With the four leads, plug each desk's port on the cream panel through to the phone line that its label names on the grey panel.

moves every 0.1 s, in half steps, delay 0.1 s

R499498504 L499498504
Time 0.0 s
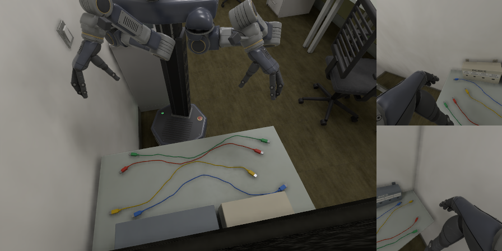C557 R424602361516596477423498436096t515488623i521606624m504606625r487607622l472604602e468612426 L557616361490596473419508558096t515512623i521394624m504394625r487393622l472396602e584613438

R497494503 L497494503
R497484503e500486500 L498482501e501486498
R498470501e500470500 L498468501e500470500
R499456504e498460499 L499456504e500460500
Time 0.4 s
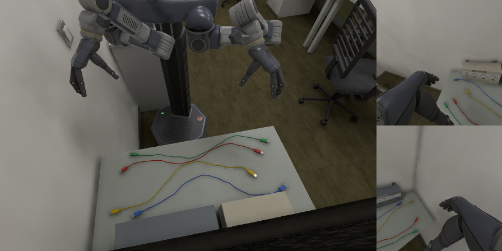C557 R423599361516596478423498437096t515488623i521606624m504606625r487607622l472604602e468611426 L557613361490596473419508558096t515512623i521394624m504394625r487393622l472396602e584611438

R499454504e499460498 L499454504e499462498
R497458503e499462498 L499458504e501464498
R498460501e500460500 L497458503e501462498
R499460502e502462501 L498460501e500460500
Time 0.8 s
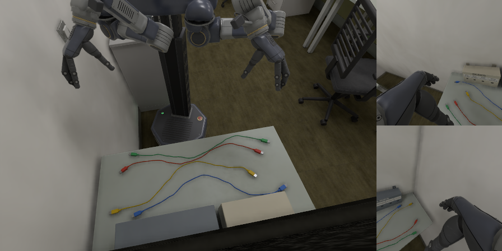C557 R423590361516596478423498437096t515488623i521606624m504606625r487607622l472604602e468602426 L557603361490596473419508558096t515512623i521394624m504394625r487393622l472396602e584603438

R499458504e500460500 L498458501e500460500
R499462504e500464500 L499462504e500464500
R497462503e500462500 L499460504e500464500
R497462503e500464500 L499460504e500464500
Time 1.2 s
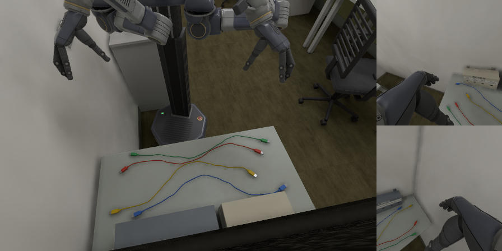C557 R424581361516596478423498436096t515488623i521606624m504606625r487607622l472604602e468593426 L557595361490596473419508558096t515512623i521394624m504394625r487393622l472396602e584594438

R499464504e500466500 L497464503e500466500
R499468504e502470501 L497468503e500468500
R499478504e503476503 L499476504e501474504
hold
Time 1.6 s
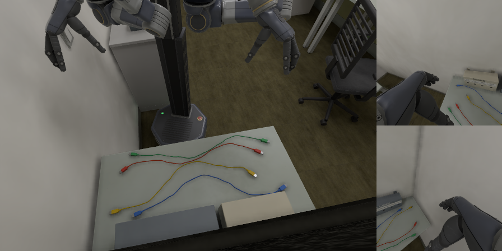C557 R424573361516596477423498437096t515488623i521606624m504606625r487607622l472604602e468585426 L557587361490596473419508558096t515512623i521394624m504394625r487393622l472396602e584586438

hold
R498498501 L498498501
hold
hold
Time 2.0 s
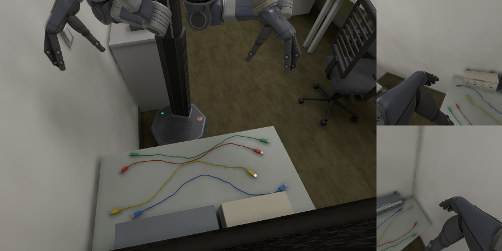C557 R424573361516596478423498436096t515488623i521606624m504606625r487607622l472604602e468584426 L557587361490596473419508558096t515512623i521394624m504394625r487393622l472396602e584584439

hold
L496496501498502499500
L491498495498506499500
L483500488496514499500e499520483
L476500482495520496500e497536468
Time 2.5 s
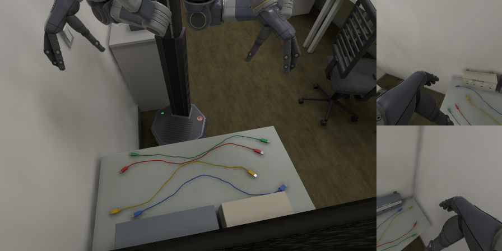C557 R424573361516596478423498436096t515488623i521606624m504606625r487607622l472604602e468584426 L556587361490596472420509559096t515512623i521394624m504394625r487393622l472396602e584585438

L470500476493524496500e493542460
L461500469491528495500e491548455
L456500466489532495500e485552452
L450502464487536494500e477562445
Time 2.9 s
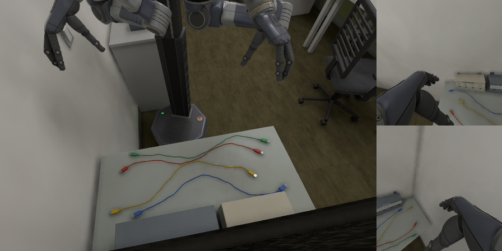C557 R424573361516596478423498436096t515488623i521606624m504606625r487607622l472604602e468583427 L550587355487594470432514572096t515512623i521394624m504394625r487393622l472396602e582593430

L445502462485538493500e470572441
L441506461484538491500e462580440
L438510462482538490500e449584441
L436514464480538490500e437588445
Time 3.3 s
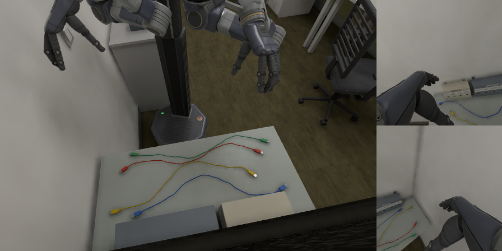C557 R424573361516596478423498436096t515488623i521606624m504606625r487607622l472604602e468584427 L540588347483592465453524585096t515512623i521394624m504394625r487393622l472396602e576608417

L435520466481536488500e427588451
L437526468481532486500e417588458
L437534473482530484500e409588470
L436544476484528483500e402586485
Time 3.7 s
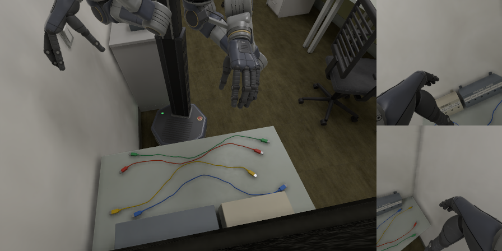C557 R424573361516596478423498437096t515488623i521606624m504606625r487607622l472604602e468584427 L524593337480588456484541590096t515512623i521394624m504394625r487393622l472396602e560627406

L439554481487524479500e398582498
L443564487491522476500e398578513
L445572494493520475500e402572527
L448578501494518471500e408564541
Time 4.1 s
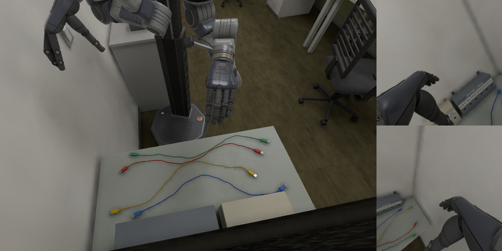C557 R424573361516596478423498436096t515488623i521606624m504606625r487607622l472604602e469583427 L512605332484586452508550586096t515512623i521394624m504394625r487393622l472396602e538645405

L453584509497516468500e417556552
L459588519500516465500e427548561
L463588524503516463500e437540569
L470588531503516461500e449532572
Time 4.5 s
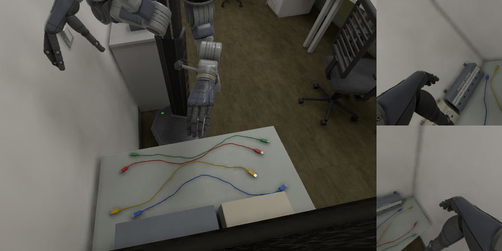C557 R424573361516596478423498436096t515488623i521606624m504606625r487607622l472604602e469584427 L502624333499587451531547583096t515512623i521394624m504394625r487393622l472396602e520658416

L477584535504516459500e461526574
L485578537507516458500e472518571
L490570539506516460500e481512568
L494562540505516462500e489508564
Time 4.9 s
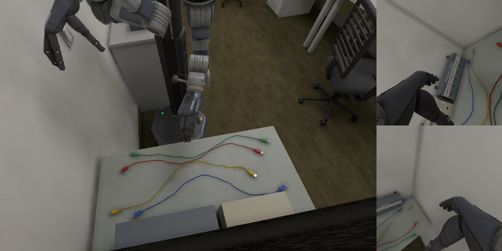C557 R424573361516596478423498437096t515488623i521606624m504606625r487607622l472604602e469584427 L498643340520586453553531579096t515512623i521394624m504394625r487393622l472396602e510663433

L497552537505516464500e496506555
L500542534506514468500
L503536530504512472500
L503528524503510478500
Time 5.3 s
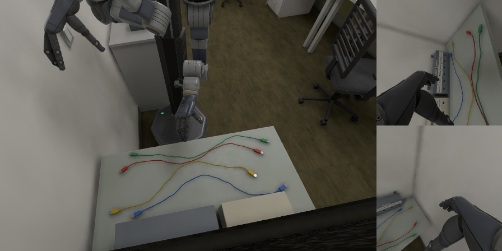C557 R424573361516596478423498436096t515488623i521606624m504606625r487607622l472604602e469584427 L498655348537580453568511573096t515512623i521394624m504394625r487393622l472396602e509665446

L503518518503508484500
L500510513501506490500
hold
L499500504501500498500
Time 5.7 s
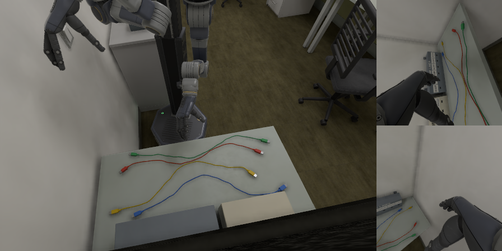C557 R424573361516596478423498436096t515488623i521606624m504606625r487607622l472604602e469584427 L499659351544576452573501568096t515512623i521394624m504394625r487393622l472396602e510665452

hold
hold
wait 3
L499496504
hold
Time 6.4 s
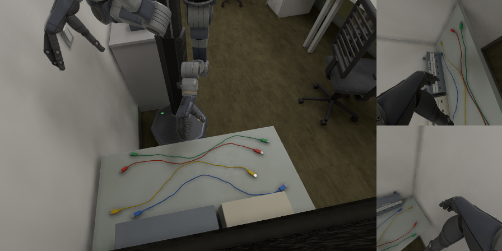C557 R424573361516596478423498436096t515488623i521606624m504606625r487607622l472604602e469584427 L499660351545575452573500568096t515512623i521394624m504394625r487393622l472396602e510665452

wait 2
Lm500501500
Li498500500m500515500r500508501l500501501
Li496500500m500547485r500538496l502520507
Li495500500m501554465r502562471l505552498
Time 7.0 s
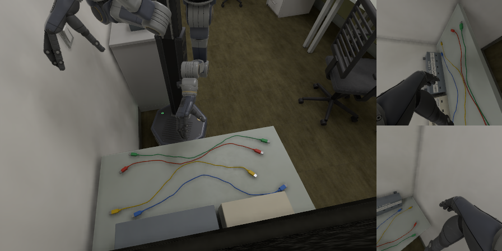C557 R424573361516596478423498436096t515488623i521606624m504606625r487607622l472604602e469584427 L499659352545575452573500568096t515512623i521394624m504398625r487395622l472396602e510665452

Lm502539454r502552451l507561471
Li498500500m502516466r503524452l505539452
Lr501504474l502512465
Ll500499484
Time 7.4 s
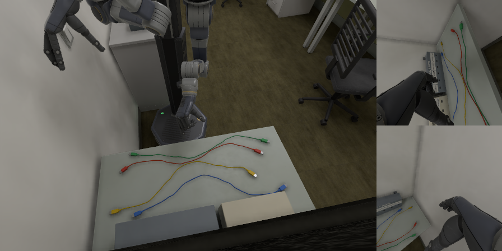C557 R424573361516596478423498436096t515488623i521606624m504606625r487607622l472604602e469584427 L499659352545575452573500568072t515512623i516396624m506455580r490460575l479462577e510665452

hold
Lm500500499r500500499l500499497
R498502501499498502500
R496506499499496504500e496512493
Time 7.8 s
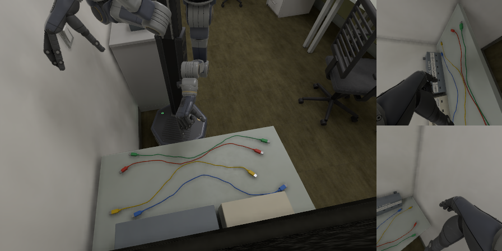C557 R424573361516596478423498436096t515488623i521606624m504606625r487607622l472604602e469584427 L499659352545575452573500568072t515512623i515394624m506456575r490460567l478461561e510665452

R495510496500492506500e493524488
R494514492500490508500e489530482
R495518490499486510500e487534481
R493524488500482515500e482544478 Le501500498
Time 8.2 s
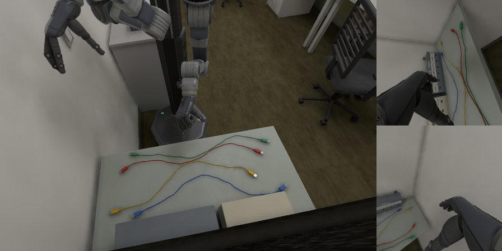C557 R423575359512597478427494432096t515488623i521606624m504606625r487607622l472604602e467588424 L499660352545575452573500568072t515512623i515394624m506456574r490460566l478461560e510665452

R492528485500480519500e478552477
R490532484500476521500e473558477
R488540484501472523500e466566475
R486546483504470526500e458572475
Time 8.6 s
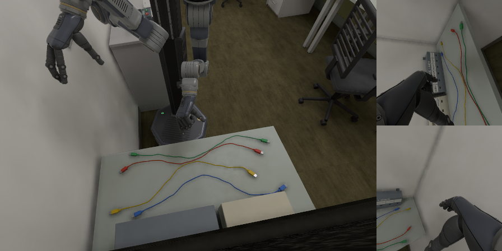C557 R421582355502598480440485422096t515488623i521606624m504606625r487607622l472604602e463599420 L499659352545575452573500568072t515512623i515394624m506456574r490460566l478461560e510664452

R486552483506466529500e452576479
R488558486507462531500e446580486
R486564490508458534500e440582490
R485572493510454535500e435584499
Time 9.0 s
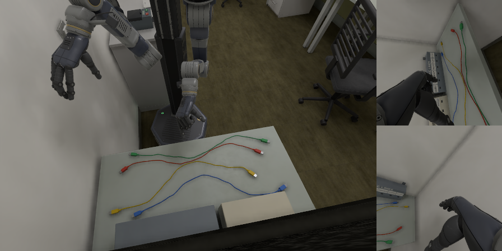C557 R418593351485597482466478409096t515488623i521606624m504606625r487607622l472604602e452616415 L499659351545575452573500568072t515512623i515394624m506456574r490460566l478461560e510665452

R486578498514450536500e431584506
R486584504514450536500e428582518
R483590507513452533500e429582528
R478590512512454529500e431576540
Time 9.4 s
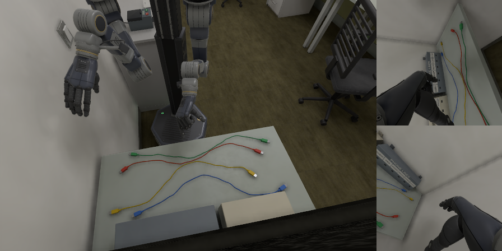C557 R414610350465592482507484402096t515488623i521606624m504606625r487607622l472604602e437634417 L499659352545575452573500568072t515512623i515394624m506456574r490460566l478461560e510665452

R476592518511458526500e433570549
R476590524509458524500e436566558
R480590532511458520500e440558565
R485586537509460517500e446550574
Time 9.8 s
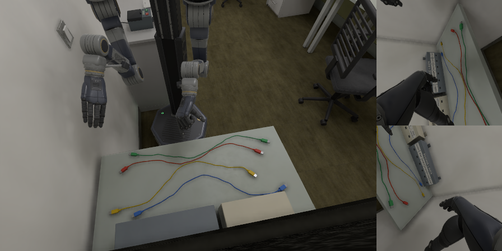C557 R409631353453585476542498409096t515488623i521606624m504606625r487607622l472604602e423651428 L499659352545575452573500568072t515512623i515394624m506456574r490460566l478461560e510665452

R485580542507464512500e455544578
R480570540501474509500e463538581
R474558538496482505500e469530582
R472550537495486503500e475522582
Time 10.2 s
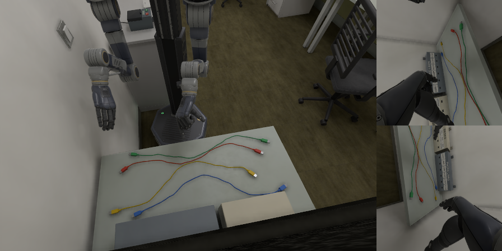C557 R405648361451581467564507423096t515488623i521606624m504606625r487607622l472604602e412661445 L499659352545575452573500568072t515512623i515394624m506456574r490460566l478461560e510665452

R476542539495490503500
R480536540493492502500 L499500502
R484530539494492500500
R486524540496494501500
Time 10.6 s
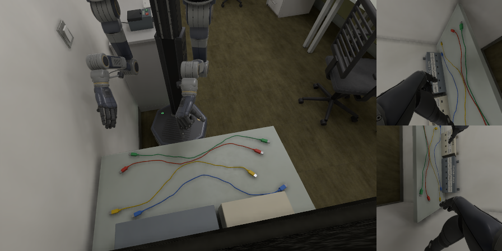C557 R400658369453578459570505429096t515488623i521606624m504606625r487607622l472604602e408665463 L499659352545575452573500568072t515512623i515394624m506456574r490460566l478461560e510665452

R489520536496494499500
R490516533494496498500
R491512529496498499500
R494508525496498499500
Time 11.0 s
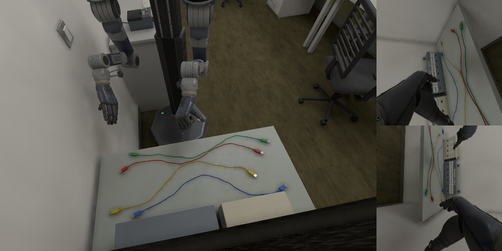C557 R397663376455577454573502432096t515488623i521606624m504606625r487607622l472604602e407664478 L499659352545575452573500568072t515512623i515394624m506456574r490460566l478461560e510665452

R498506520
R497504516e508496523
R498502512498500499500e508498515
Re503500509
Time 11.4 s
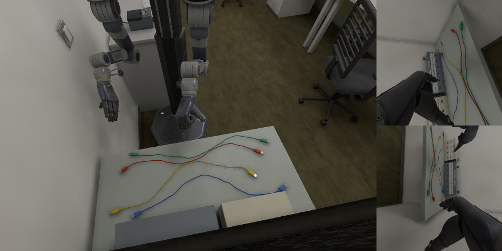C557 R396664381456576452574500433096t515488623i521606624m504606625r487607622l472604602e408663485 L499659352545575452573500568072t515512623i515394624m506456574r490460566l478461560e510665452

hold
hold
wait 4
R501498504
hold
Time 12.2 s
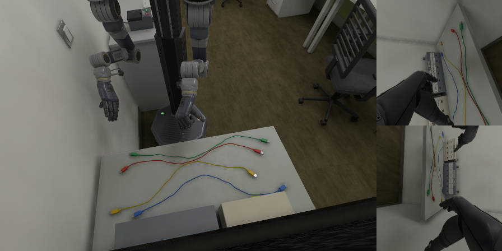C557 R396664381456576451574500433096t515488623i521606624m504606625r487607622l472604602e408663486 L499659352545575452573500568072t515512623i515394624m506456574r490460566l478461560e510665452

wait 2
Rm500498500
Ri498500500m500481499r500489501l500498501
Ri496500500m500456485r500458494l502476507
Ri495500500m502446462r502437467l506446496
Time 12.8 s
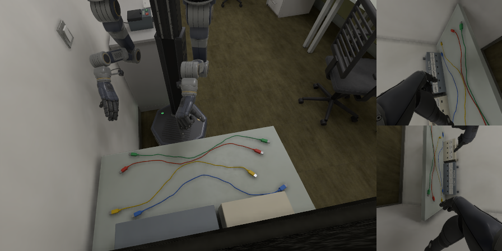C557 R396664381456576452574500433096t515488623i521606624m504600625r488604622l472604603e408663486 L499659352545575452573500568072t515512623i515394624m506456574r490460566l478461560e510665452

Rm502461457r503451448l507440468
Ri498500500m502484471r502479458l505464455
Rl501490466
Rm500499494
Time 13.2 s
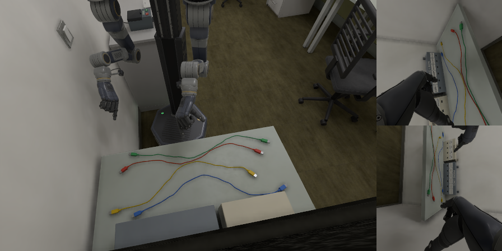C557 R396664381456576452574500433071t515488623i516604624m506544581r490539574l479538576e408663486 L499659352545575452573500568072t515512623i515394624m506456574r490460566l478461560e510665452

Rm500500495r500500498l500502495
Rr500500498l500501497 B504502505
Rr500500498l501500498 B512508517
Rr500500498 B524516534
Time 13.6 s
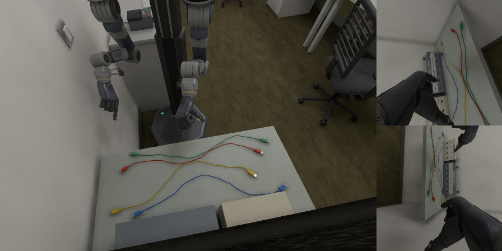C557 R397664381456576451574500433072t515488623i515606624m506544575r490539569l478539561e408663485 L500659352545575452573500569072t515512623i515394624m506456574r490460566l478461560e510665451

B534524548
B542530559
Rr500501499 B546533565
B547533566
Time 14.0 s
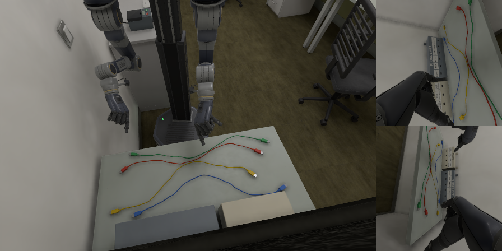C557 R413664362462576446581499442072t515488623i515606624m506544574r490539567l479539560e414663463 L518659345550575457565500576072t515512623i515394624m506456574r490460566l478461560e520665443

B543531562
B537527554
B528521541
B518512526
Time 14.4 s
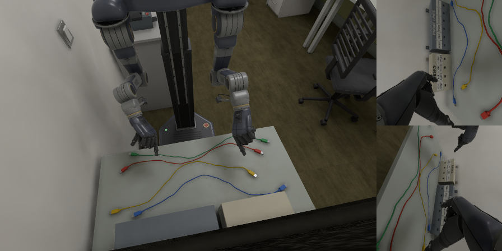C557 R448665332473576441591500459072t515488623i515606624m506544574r490540567l479539560e428663433 L555660335557576468549500587072t515512623i515394624m506456574r490460566l478461560e536665433

B507504510
hold
hold
hold
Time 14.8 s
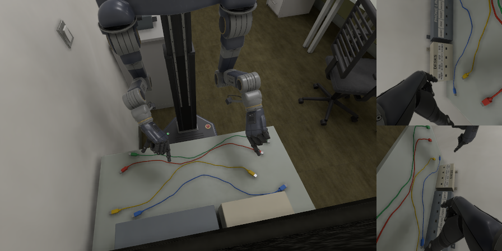C557 R460664324477576439594500465072t515488623i515606624m506544574r490540567l479539560e432663427 L567659335559575472543500590072t515512623i515394624m506456574r490460566l478461560e540665432

hold
hold
hold
hold
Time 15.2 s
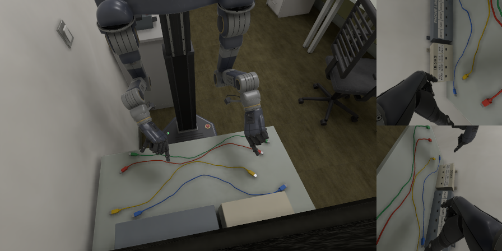C557 R460664324477576439594500465072t515488623i515606624m506544574r490540567l479539560e432663426 L566659334559575472543500590072t515512623i515394624m506456574r490460566l478461560e540665431

hold
hold
E497502
E479510
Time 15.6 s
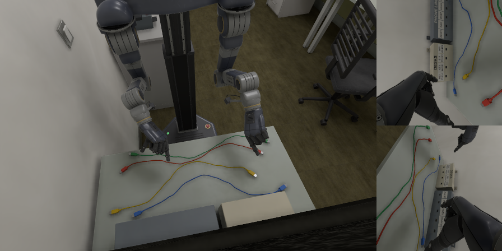C557 R460664325477576439594500465072t515488623i515606624m506544574r490540567l479539560e432663426 L566659335560575472543500590072t515512623i515394624m506456574r490460566l478461560e540665432

E449525
E420539
E405547
E410544
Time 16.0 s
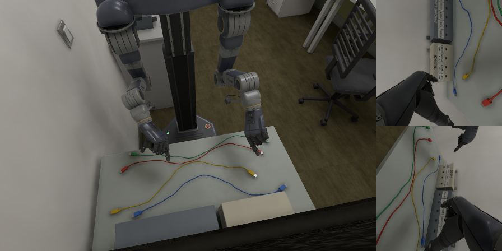C557 R460664324477576439594500465072t515488623i515606624m506544574r490540567l479539560e432663426 L567659334559575472543500590072t515512623i515394624m506456574r490460566l478461560e540665431

E436531
hold
hold
hold
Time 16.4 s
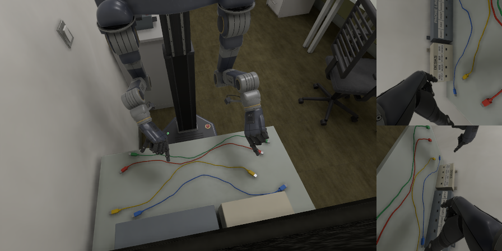C557 R460664324477576439594500465072t515488623i515606624m506544574r490540567l479539560e432663426 L566659334559575472543500590072t515512623i515394624m506456574r490460566l478461560e540665431

hold
hold
hold
R497502504500504500500t500502500i500499500 L501502504t500498500i500501500
R493504505500510500500t500510502i500491502 L505506507t500490502i500509502
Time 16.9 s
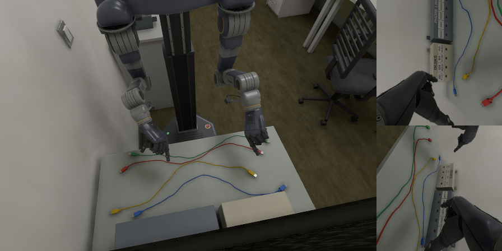C557 R460664324477576439594500465072t515488623i515606624m506544574r490540567l479539560e432663426 L566659334559575472543500590072t515512623i515394624m506456574r490460566l478461560e540665431

R487508508500516500500t500513501i500488501 L508512512500498500500t500487501i500512501
R480514511500522500500t500514501i500485501 L512516514t500486501i500515501
R476518512500528500500t500511500i500488500 L515520517500498500500t500489500i500512500
R471522513500534500500t500511500i500488500 L517524519500498500500t500489500i500512500
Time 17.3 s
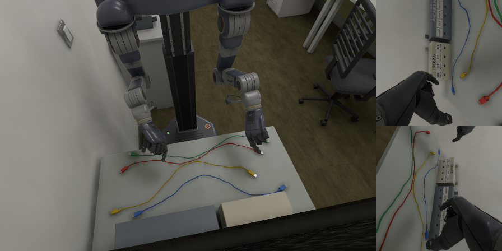C557 R457666326470576442589500454052t515501625i515592625m506544574r490540567l479539560e430662430 L568662336560575473542500591052t515499625i515408625m506456574r490460566l478461560e539664435

R471522513500536500500t500512500i500488500 L517526519500498500500t500488500i500512500
R471522513500534502500t500511500i500488500 L517526519t500489500i500512500
R471520513500534502500t500509500i500495500 L517526519498498500500t500490500i500505500
R471520513498534500500t500507500i500495500 L517526521500496500500t500493500i500505500
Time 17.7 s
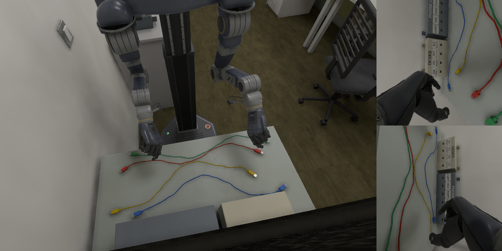C557 R451671328458576451576500435032t515514625i515578625m506544574r490540567l479539560e428659436 L572667340560575473541500591032t515486625i515422625m506456574r490460566l478461560e536663441

R472522511498534500500t500501499i500494499r500500499 L517526521t500495499i500509499m500500499r500500499l501500499
R469522513500534500500t501512497i502483496m500500497r500500497l500501498 L517526519500498500500t500499500i500503500m499500500r500499500l501500500
R469520513500536500500t500503500i500497500m500499500r500500499l500501500 L517526519t500493499i500507499m500500499l500500499
R470522511500536500500t501512498i501492498m500500499r500500499l500500499 L517526521500498500500t499500500i500498500m500500501r500500501l500501500
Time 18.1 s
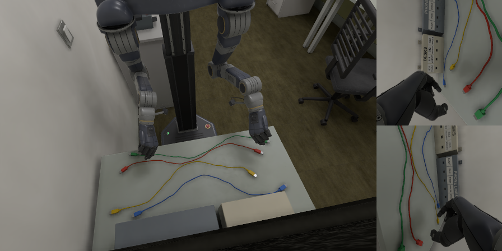C557 R443676332445576464554500416017t515523624i516566624m506544573r490540565l479539559e428658439 L576674344560576475539500592019t515478624i515431625m506456574r490460566l479461559e533662447

R470520511500534500500t499496501i498508502m500500502r500500501l500500501 L517526519500496500500t500501500
R470520511500534500500 L517524519
R470522511500534500500l500500501 L515524519498498500500
R470522511500534500500 L517526519
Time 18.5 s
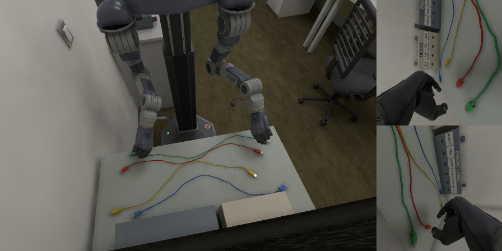C557 R436681334438576480530500405016t515525624i515569625m506543574r490540566l479539559e430658439 L580679348561576476537500593019t515477624i516430625m506457574r490460566l479461559e531660451

R469520513500536500500 L517526521500498500500
R470520511500534502500 L517524519
R472520510500530502500 L515524517500498500500
R476516508500526500500 L514520514500498500500
